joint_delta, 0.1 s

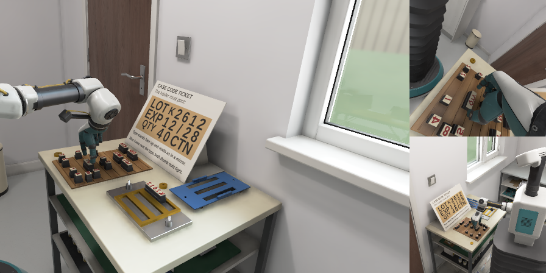R joints 0 33 93 69 -82 -75, 364 -321 53, 1 0 -100, 27 96 0, 38, tips 15 11 124, 15 83 126, 6 44 74, -10 41 63, -22 40 57. Torso joints 461. Base. Camera -153 -1079 458, 80 50 -33, 55 -83 11

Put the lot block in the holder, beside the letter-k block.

R501505503505498503490t500511500i500489500m500500501r500499503l501500503 B500500500
